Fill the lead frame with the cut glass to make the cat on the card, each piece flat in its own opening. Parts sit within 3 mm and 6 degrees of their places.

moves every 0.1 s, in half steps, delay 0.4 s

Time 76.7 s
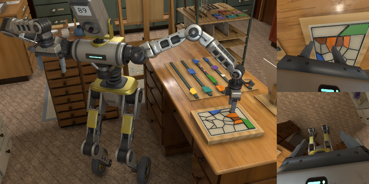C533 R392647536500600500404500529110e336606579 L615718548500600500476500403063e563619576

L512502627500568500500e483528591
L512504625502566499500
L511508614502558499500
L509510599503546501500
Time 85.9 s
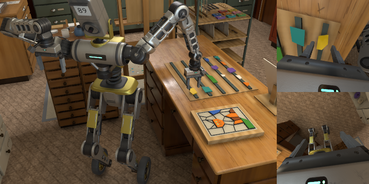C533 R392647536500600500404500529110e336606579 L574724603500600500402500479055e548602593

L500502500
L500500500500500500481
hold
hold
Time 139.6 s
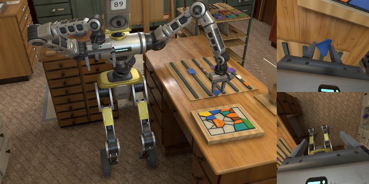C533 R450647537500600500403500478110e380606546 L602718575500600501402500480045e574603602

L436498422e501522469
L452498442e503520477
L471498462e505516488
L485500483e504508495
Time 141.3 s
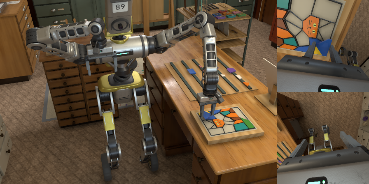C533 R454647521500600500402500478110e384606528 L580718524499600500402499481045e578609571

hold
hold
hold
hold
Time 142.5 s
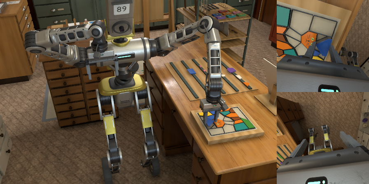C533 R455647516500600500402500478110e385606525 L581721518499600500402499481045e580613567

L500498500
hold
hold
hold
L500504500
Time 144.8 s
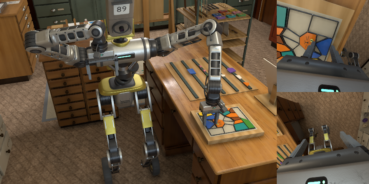C533 R455647516500600500402500478110e385606525 L581722518500600500402500481050e586617572

L573494590500454500500
L577500596502452499500
L575500602502452499500
L571500607502454499500e491482568
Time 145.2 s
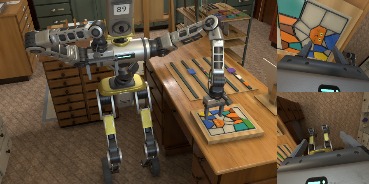C533 R455647516500600500402500478110e385606525 L590717529500600500407500463068e590615586

L564500611502454499500e484474556
L558500616502452499500e479474551
L549500620502452499500e478476550
L539500623502454499500e476478546
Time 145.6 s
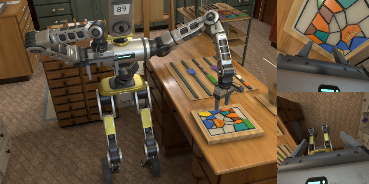C533 R455647516500600500402500478110e385606525 L605717550499600499425499433068e590614604

L529498626502454499500
L520500627500454500500
L514500628500452500500
L512500627502452499500
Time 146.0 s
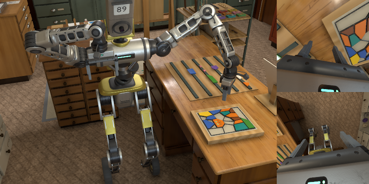C533 R455647516500600500402500478110e385606525 L616717575499600500453499412068e585609615

L510498628503454501500
L510500628503454501500
L509500627502454499500
L507500628502454499500
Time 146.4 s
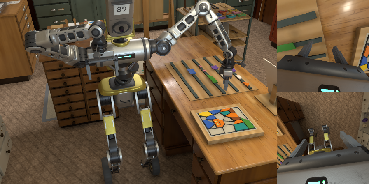C533 R455647516500600500402500478110e385606525 L620717603500600499487499401068e579606625

L507500628501454502500
L510500628501454502500
L509502627502454499500e491532544
L510504624502454499500e493538543
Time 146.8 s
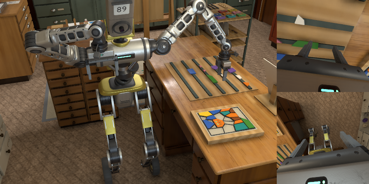C533 R455647516500600500402500478110e385606525 L622717630500600499522499403068e575607635

L508506613502460499500
L508510597503470501500
L504512571503482501500
L504510546500490500500
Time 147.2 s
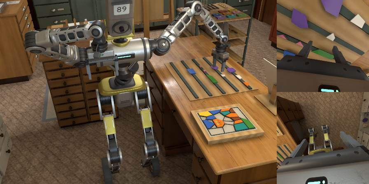C533 R455647516500600500403500478110e385606525 L624718658500600499555500416068e573614645

L501504522
hold
L500500500
hold
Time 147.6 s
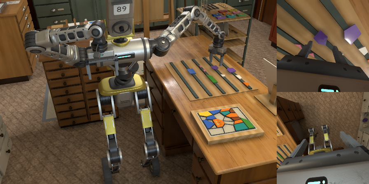C533 R455647516500600500402500478110e385606525 L625720677500600500570500429068e573623650

hold
L499516498
L495534496500498500500
L496538498
L497530499
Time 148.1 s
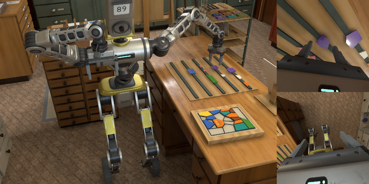C533 R455647516500600500402500478110e385606525 L625720679500600500571500429068e573623650

L500518500
hold
hold
L499500498502500499481
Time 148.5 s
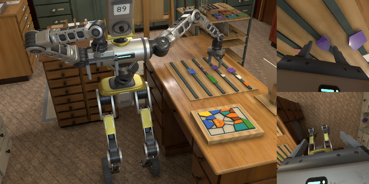C533 R455647516500600500402500478110e385606525 L624726678500600499571500430068e575627651

hold
L500500500500500500500
hold
hold
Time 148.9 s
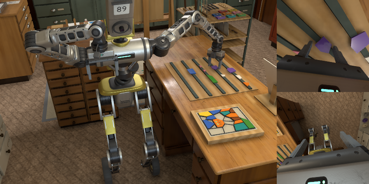C533 R455647516500600500402500478110e385606525 L624728678500600500571500430068e575628651

L500498500500500500496
hold
hold
hold
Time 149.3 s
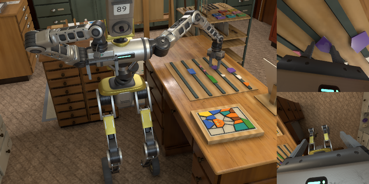C533 R455647516500600500402500478110e385606525 L624728678500600500571500430052e575628651

L500486500
L501472497
L499464475500498500500
L497466446
L495470420500496500500
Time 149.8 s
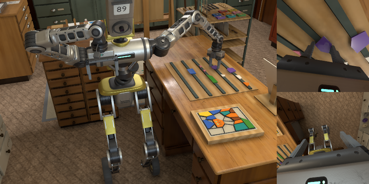C533 R455647516500600500402500478110e385606525 L624727678500600500571500430052e575627651

L494476397500492500500
L492484379498492501500
L492492371498494501500
L493498368500494500500e513466439
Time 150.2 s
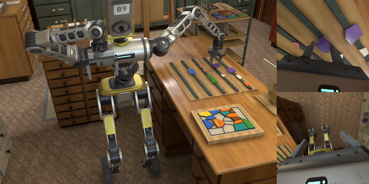C533 R455647516500600500402500478110e385606525 L624719668500600500573500431052e574617645

L493500368500492500500
L491500369498492501500
L491502369498492501500
L493500368497492499500
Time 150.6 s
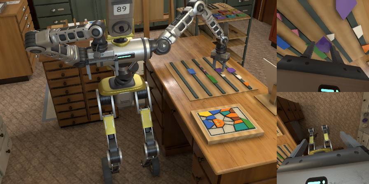C533 R455647516500600500402500478110e385606525 L622717641500600501576501435052e577607632

L492500366497494499500
L492500366500494500500
L490500367500492500500
L482500369497492499500
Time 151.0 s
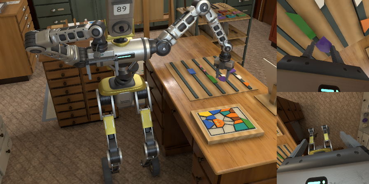C533 R455647516500600500402500478110e385606525 L621717612500600501580501440052e580603615

L474498372497494499500
L463498373498494501500
L454500374500494500500e486502432
L444502380500492500500e489506449
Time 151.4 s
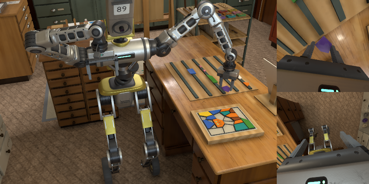C533 R455647516500600500402500478110e385606525 L618718583500600501583500445052e582602597

L438504386498492501500e491510457
L441510398498494501500e496514461
L447514413498496501500e502520464
L463514436e503518473
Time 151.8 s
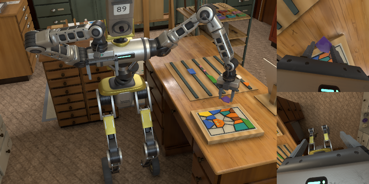C533 R455647516500600500402500478110e385606525 L609718556500600501586501449052e579602581

L476512458497498499500e504516484
L489506481e507512496
L497502495e507506505
L502500499500500500500e506504506
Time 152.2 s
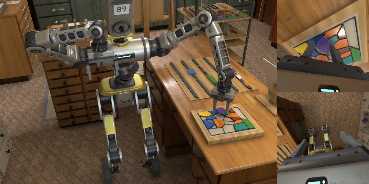C533 R455647516500600500403500478110e385606525 L598721537499600501588501452052e578606572

hold
hold
hold
hold
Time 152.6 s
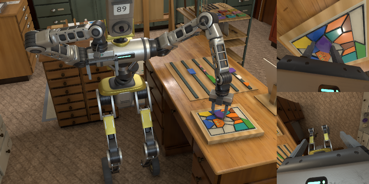C533 R455647516500600500402500478110e385606525 L596721534500600500588500452052e580608573

L498504501
L498508501e508508502
L500510500e510510506
L502508499e509510504
L500506500e507508505
L500502500500500500510e507504508
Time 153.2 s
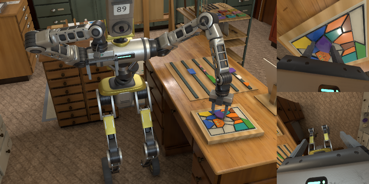C533 R455647516500600500402500478110e385606525 L596722535500600500588500452052e580608573

L500500500500500500505e505502504
Le501500502
hold
hold
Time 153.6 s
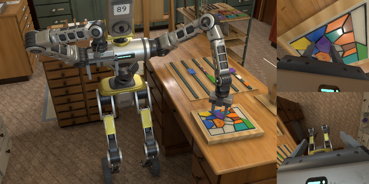C533 R455647516500600500402500478110e385606525 L596724534500600500588500452062e582610574

hold
L498486501e504496514
L502474503e507492528
L514474520500496500500e508490537
L526482541500490500490e507488544
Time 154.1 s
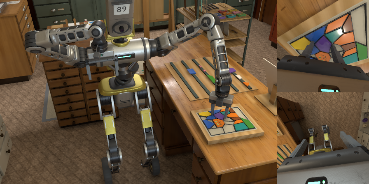C533 R455647516500600500402500478110e385606525 L596724534500600500588500452057e582610574

L539486563500484500500e509488555
L549490580500480500500e509490564
L555494595500478500500e508494569
L556498604502478499500e506496570
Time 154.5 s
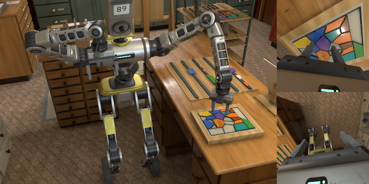C533 R455647516500600500402500478110e385606525 L598719537500600500589500454054e584608582

L552500609502478499500e501496566
L546502612502478499500
L538500617502478499500
L530498619500478500500
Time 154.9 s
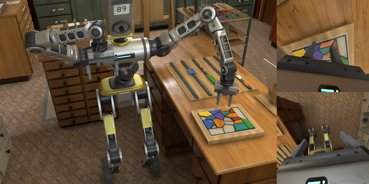C533 R455647516500600500402500478110e385606525 L609717556500600499595500468047e585606597

L521498620500478500500
L515500621502478499500
L504500623503478501500
L496500620503478501500
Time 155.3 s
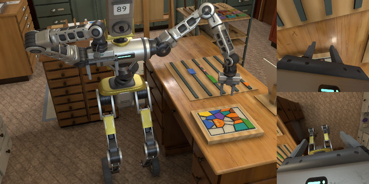C533 R455647516500600500402500478110e385606525 L618717581500600500599500484047e583605611

L487500621502478499500e471498558
L480502618502480499500
L473508606500482500500
L473512589500486500500
